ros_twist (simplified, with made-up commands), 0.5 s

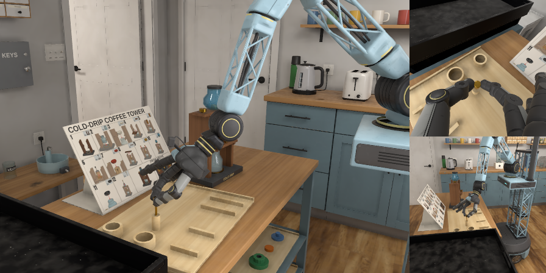R 645 479 910, 49 53 -69, 74 -67 2, 10, tips 0 -19 175, 30 120 161, 0 15 178, -30 120 161. Camera 105 1268 1358, 43 -86 -28, -89 -45 1

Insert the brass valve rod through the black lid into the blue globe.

twist: {linear: {x: -0.001, y: 0.000, z: 0.043}, angular: {x: 0.00, y: 0.00, z: 0.00}}
gripper: {position: 0.000}
thumb: {thumb_x: 0.000, thumb_y: 0.000, thumb_z: 0.000}
index: {index_x: 0.000, index_y: -0.022, index_z: 0.015}
middle: {middle_x: 0.000, middle_y: 0.000, middle_z: 0.000}
ring: {ring_x: 0.000, ring_y: -0.026, ring_z: 0.017}
